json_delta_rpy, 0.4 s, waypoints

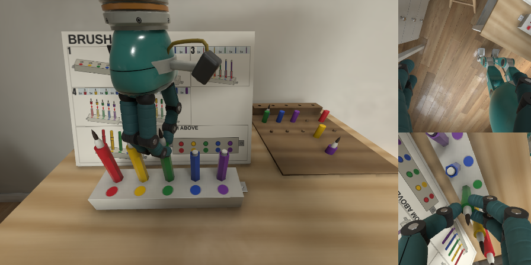R 373 -56 127, 0 -1 -100, -72 69 0, 8, tips 0 -12 145, 12 13 146, -12 13 146. L 313 358 418, 0 -1 -100, 1 -100 1, 126, tips 0 75 145, 12 -74 147, -12 -74 147. Base. Head -24 37. Camera 188 -36 277, 73 -33 -60, -41 -91 0

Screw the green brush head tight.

{"right": {"position": {"x": -2.5, "y": -0.9, "z": -1.0}, "rotation": {"roll": 0.0, "pitch": -0.1, "yaw": -50.1}, "grip": 0.00, "thumb": {"thumb_x": 0.0, "thumb_y": 15.0, "thumb_z": -7.4}, "index": {"index_x": 0.0, "index_y": -11.8, "index_z": -5.0}, "middle": {"middle_x": 0.0, "middle_y": -11.5, "middle_z": -4.6}}, "left": {"position": {"x": 0.2, "y": 0.0, "z": 0.1}}, "base": {"forward": -0.1, "left": -0.1, "turn_left": 0.0}}
